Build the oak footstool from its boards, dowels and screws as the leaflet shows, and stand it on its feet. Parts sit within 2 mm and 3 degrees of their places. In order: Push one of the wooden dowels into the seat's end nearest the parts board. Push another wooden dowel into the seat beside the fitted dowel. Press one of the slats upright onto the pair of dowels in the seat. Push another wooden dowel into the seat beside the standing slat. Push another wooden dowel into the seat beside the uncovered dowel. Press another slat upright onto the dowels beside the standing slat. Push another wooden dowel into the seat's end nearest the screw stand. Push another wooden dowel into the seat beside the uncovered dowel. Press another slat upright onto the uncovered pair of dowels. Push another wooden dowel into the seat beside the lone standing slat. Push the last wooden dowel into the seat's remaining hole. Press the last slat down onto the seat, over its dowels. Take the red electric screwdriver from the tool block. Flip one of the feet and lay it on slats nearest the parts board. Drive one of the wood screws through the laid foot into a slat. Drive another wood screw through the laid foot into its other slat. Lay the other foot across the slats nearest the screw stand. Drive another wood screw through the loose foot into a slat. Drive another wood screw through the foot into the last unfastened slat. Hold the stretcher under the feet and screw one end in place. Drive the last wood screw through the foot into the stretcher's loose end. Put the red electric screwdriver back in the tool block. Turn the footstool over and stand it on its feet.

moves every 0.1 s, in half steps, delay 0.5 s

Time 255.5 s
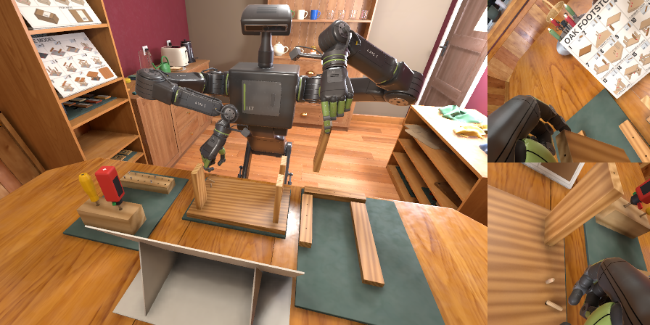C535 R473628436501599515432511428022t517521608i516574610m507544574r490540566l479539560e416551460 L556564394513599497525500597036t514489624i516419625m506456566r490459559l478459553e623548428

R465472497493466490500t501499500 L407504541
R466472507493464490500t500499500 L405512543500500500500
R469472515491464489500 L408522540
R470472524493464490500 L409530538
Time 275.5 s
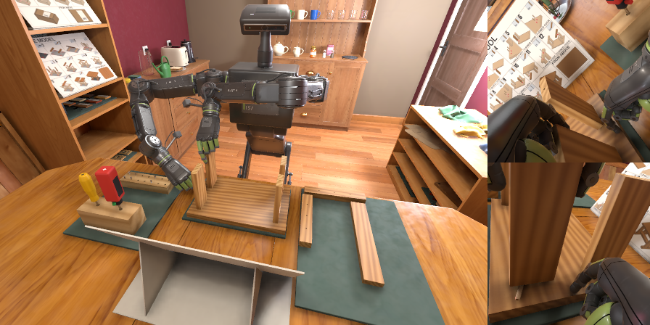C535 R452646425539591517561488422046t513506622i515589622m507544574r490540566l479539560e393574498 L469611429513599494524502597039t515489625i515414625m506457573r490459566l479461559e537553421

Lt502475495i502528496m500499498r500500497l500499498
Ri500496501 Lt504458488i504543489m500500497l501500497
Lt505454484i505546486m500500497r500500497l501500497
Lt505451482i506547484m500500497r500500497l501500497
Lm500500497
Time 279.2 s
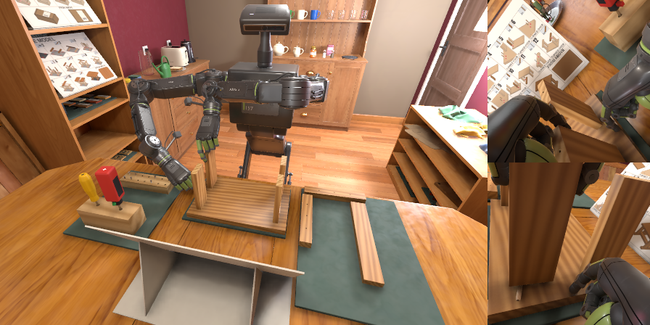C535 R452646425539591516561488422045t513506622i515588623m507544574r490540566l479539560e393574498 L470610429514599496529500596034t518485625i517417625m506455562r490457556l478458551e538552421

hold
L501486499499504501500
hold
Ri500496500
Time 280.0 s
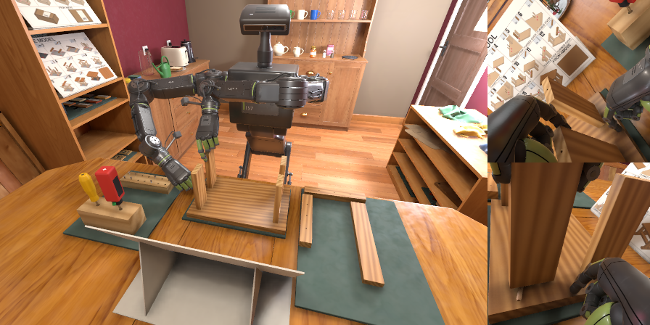C535 R452646425539591517561488422045t513506622i515588622m507544574r490540566l479539560e393574498 L469609429514599497523499597033t518485625i517417625m506455562r490457556l478458551e538553421

L501498499
hold
hold
Lt502456485i504544486
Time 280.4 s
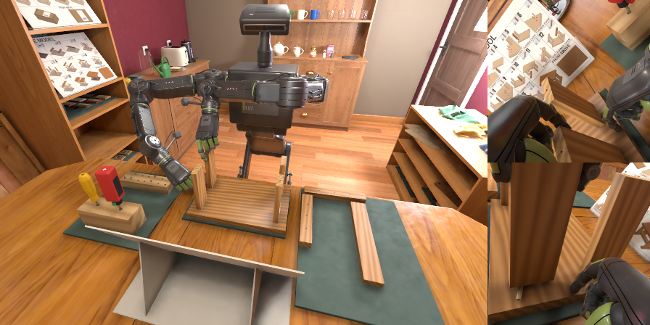C535 R452646425539591517561488422046t513506622i515589622m507544574r490540566l479539560e393574498 L469609429514599497523499597034t518485625i517417625m506455562r490457556l478458551e538553421

Ri500494501 Lt500479496i501521497
Lt501500500i501500500
Lt501502500i502497500
Lt500503499i501495500
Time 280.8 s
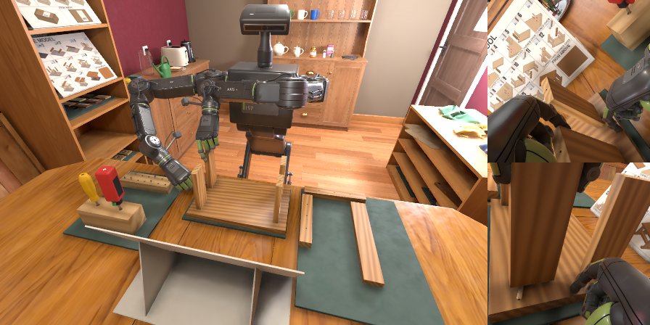C535 R452646425539591517561488422046t513506622i515589622m507544574r490540566l479539560e393574498 L469609429514599497523500597033t517485625i516417625m506455562r490457556l478458551e538553421

Lt499511499i500490500m500501504r500501502l500501501
Lt498509499i499494500m500502507r500502506l501502505
Lt498504500i499501500m500501509r500501503l500501503
Lt499498500i499505500r500502506l501502503
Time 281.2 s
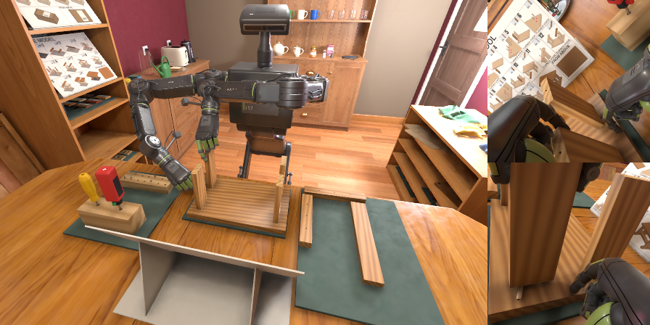C535 R452646425539591516561488422045t513506622i515589622m507544574r490540566l479539560e393574498 L469609428513599497523500597037t517488625i516416625m506455562r490457556l478458551e538553421

Lt500496500m500499504r500501505l501502503
Lt500497500i500502500m500500502
L501502501m500500502l500500502
L503506503r500500501l500500501
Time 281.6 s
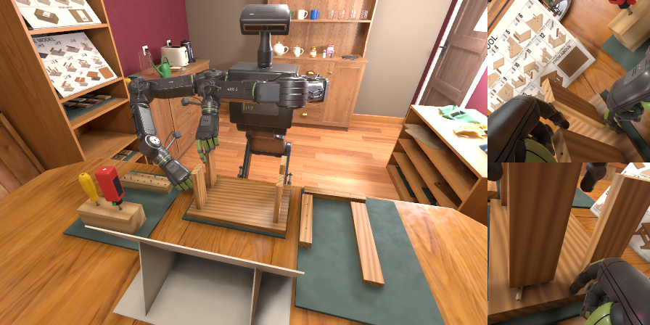C535 R452646425539591516561488422045t513506622i515588622m507544574r490540566l479539560e393574498 L469609428513599497523500597050t516497624i516408625m506457568r490458560l478460554e538553421

L504506504500502500500l500500501
L504506504l500500501
L503504503500502500500r500500501l500499501
hold
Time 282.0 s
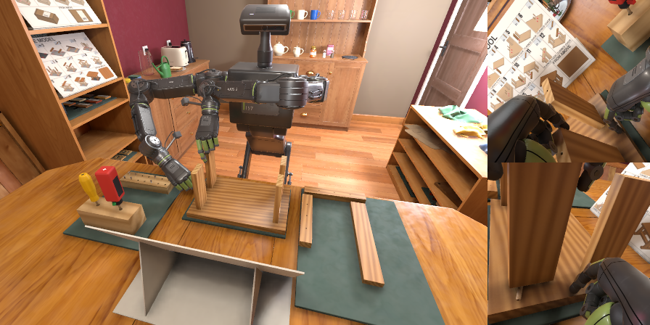C535 R452646425539591516561488422045t513506622i515588622m507544574r490540566l479539560e393574498 L469609428513599497523500597044t515494624i515413625m506457573r490459565l479462558e538553421

hold
Lt500494500i500505500
hold
Lt500495500i500501500
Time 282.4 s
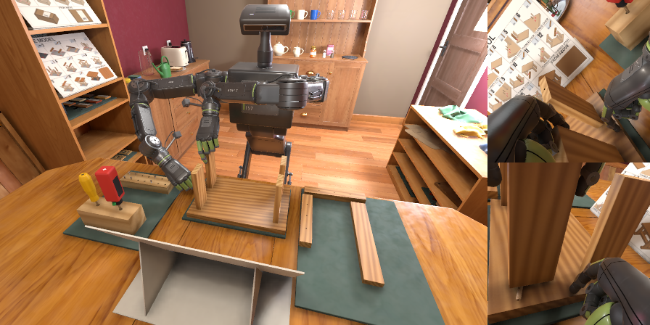C535 R452646425539591516561488422045t513506622i515588622m507544574r490540566l479539560e393574498 L469611429513599496524500597043t515493624i515413625m506457574r490460566l479462559e538554421

Lt500496500
Lt500496500
Lt501490500i501512500m500500499r500500499
Lt502473495i503531495m500500497r500500497l500500498
Lt504457486i505546486l501500497
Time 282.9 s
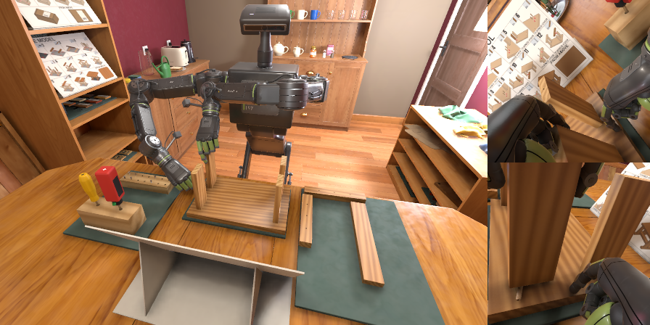C535 R452646425539591516561488422045t513506622i515588622m507544574r490540566l479539560e393574498 L469611429513599496525500597038t515489624i515415625m507457574r490460566l479461559e538554421

Lt504454484i505547484m500500497r500500497
Lt504453483i505548483m500500497r500500497l501499497
Lm500500497r500500497
Lm500500497r500500497l500500498
Lm500500497r500500497l500500498
L503498500499500501500
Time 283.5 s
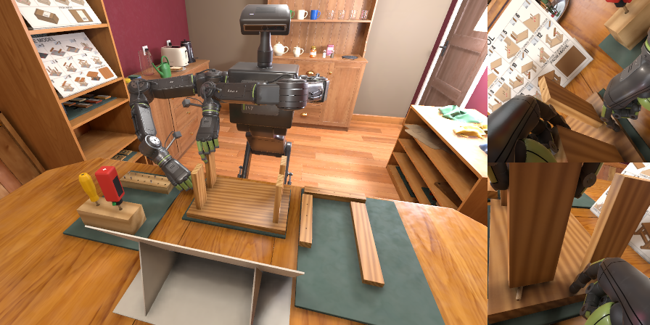C535 R452646425539591516561488422045t513506622i515588622m507544574r490540566l479539560e393574498 L469611429514599496524500597033t516485624i516417626m506456572r490460564l479461557e538554421

L503496500t505455483m500500497r500499497l500499498
L501492501496500502500e499488504
L502488504493500502500m500500497
L502484507492500503500m500500497r499499499l500499499
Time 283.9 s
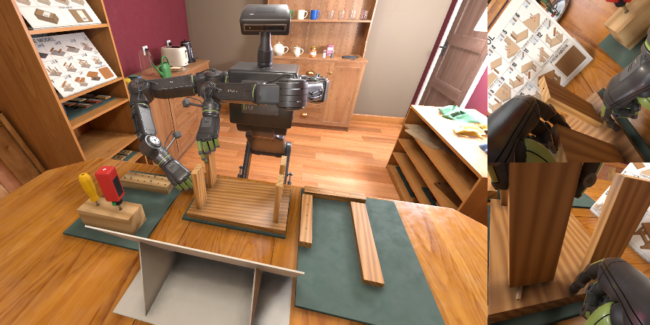C535 R452646425539591516561488422045t513506622i515588622m507544574r490540566l479539560e393574498 L469611429514599496525500597033t515484624i516416625m507456569r490460560l479460554e538554421

L503484508492500503500
L502484510493500502500i505551483m500499499r499499499
Ri498496501
L502486507
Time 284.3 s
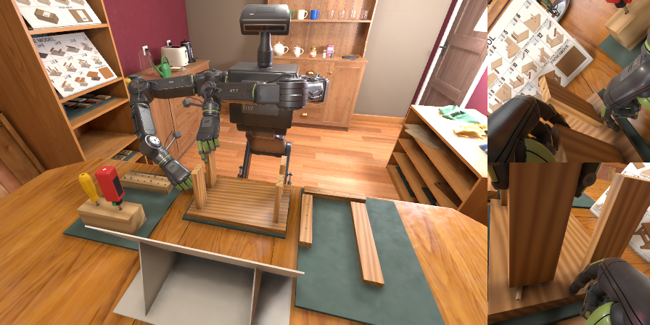C535 R452646425539591516561488422045t513506622i515588622m507544574r490540566l479539560e393574498 L470611429513599495525502597033t515483624i516416625m507456565r491459557l479459552e537552421

Ri498496500 Lt505458484i505552482r500499500
hold
Ri499497500 L500488503
L498492496506500500500
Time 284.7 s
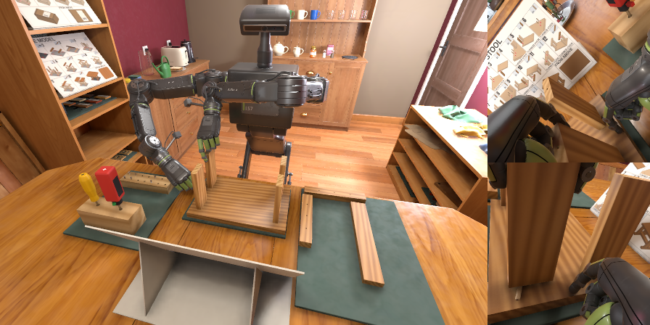C535 R452646425539591517561488422045t513506622i516588622m507544574r490540566l479539560e393574498 L470610430512599491524506597032t515482624i516414625m507455563r490458556l478458551e537551422

L498494490511500500500
L501496493507500498500
L501498496
L501498499500500500500
hold
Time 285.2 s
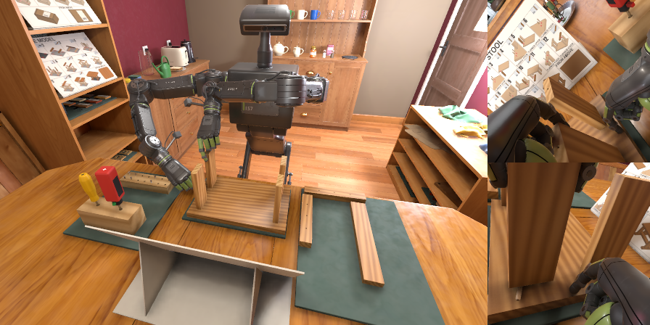C535 R452646425539591517561488422045t513506622i515588622m507544574r490540566l479539560e393574498 L470610430512599491524505597032t515482624i516414625m507455563r490457556l478458551e537552422

hold
Lt502469492i503534493
Lt500493499i500508500
Lt500501500i500498500
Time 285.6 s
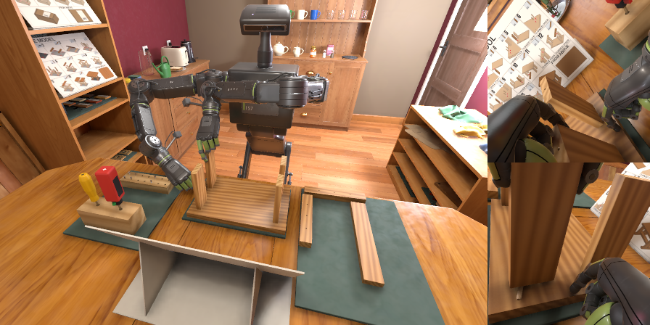C535 R452646425539591517561488422045t513506622i515589622m507544574r490540566l479539560e393574498 L469610429513599496525501597033t516484624i515416624m507455563r490457556l478458551e538553421

Lt500502499i501496500
Lt500506499i501493500m500500501r500500501l500500501
Lt500514499i501489500m500501505r500501502l501502503
Lt499511500i500495500m500502507r500502506l501502505
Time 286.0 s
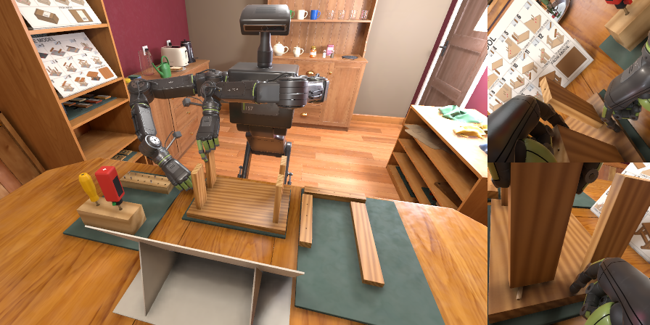C535 R452646425539591517561488422045t513506622i515589622m507544574r490540566l479539560e393574498 L469610429513599496525501597035t516485624i514416624m507455563r490457556l478458551e538553421

Ri499496501 Lt499504501i500503501m500502508r500501504l500501504
L501492501t499498501m500500506l500500502
L501472501r500500502l500500502
L503452500i500501500m500499502
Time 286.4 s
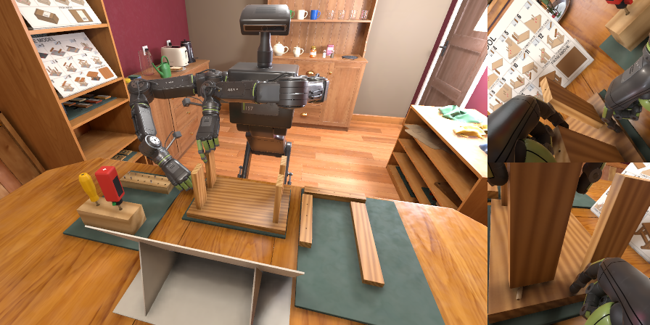C535 R452646425539591517561488422045t513506622i515588622m507544574r490540566l479539560e393574498 L469610429513599496524501597046t516493624i515408625m507455564r490458557l478459552e538553421

L503444500500504500500t500499500r500500502l500500502e507466507
L503450500500510500500r500500502e512458508
L501472501501518501500r500500502l501500501e517462505
L501492501501526501500l501500501e523480496
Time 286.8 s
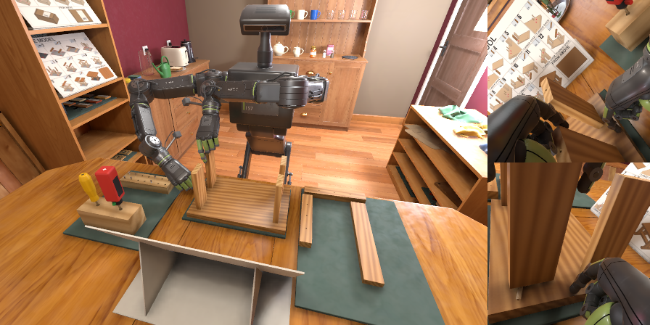C535 R452646425539591517561488422045t513506622i515588623m507544574r490540566l479539560e393574498 L469607429513599496525501597048t515497625i515410626m507456573r490459562l478460556e538551421

L503500500500530500500r500501501
L503498500501530501500r500501501l500501501
L503498503503530500500
L503500503501528501500
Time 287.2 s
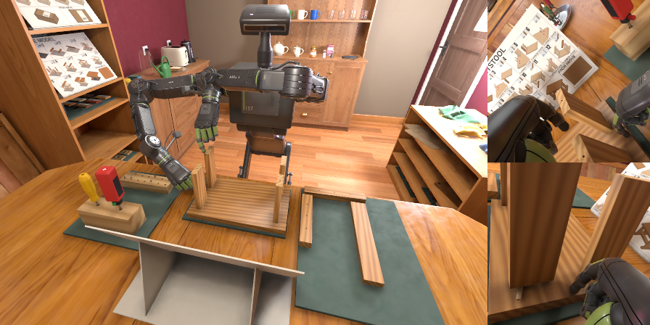C535 R452646425539591516561488422045t513506622i515588623m507544574r490540566l479539560e393574498 L469598429512599495532501595047t515496625i515411625m507456574r490459565l478460558e541543422

Ri500496500 L501500501501528501500
L503500500501530501500
L503498500501530501500
L503498503501530501500
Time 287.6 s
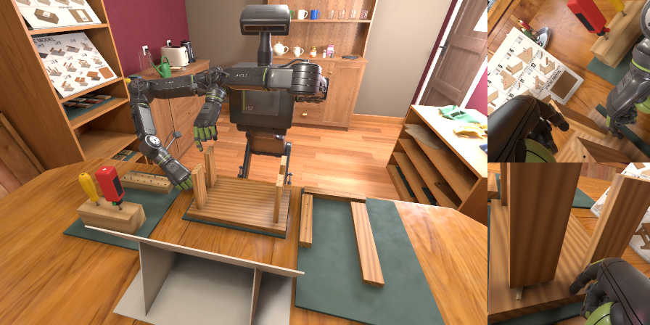C535 R452646425539591516561488422045t513506622i515588623m507544574r490540566l479539560e393574498 L470598429511599493552500585047t515496625i515411625m507456574r490460566l479461560e547544419

L503498503500528500500
L504500501500528500500
Ri499496500 L503500500501530501500
L501500501501530501500e522510491
